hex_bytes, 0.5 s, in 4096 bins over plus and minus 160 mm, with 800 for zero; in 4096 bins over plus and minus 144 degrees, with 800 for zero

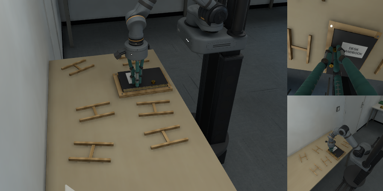R -33 761 1188, 0 100 0, -93 0 38, 16. Base. Camera 814, 0 58 82, 100 0 0

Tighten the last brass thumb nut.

7FD7F580180480175DC13800800800
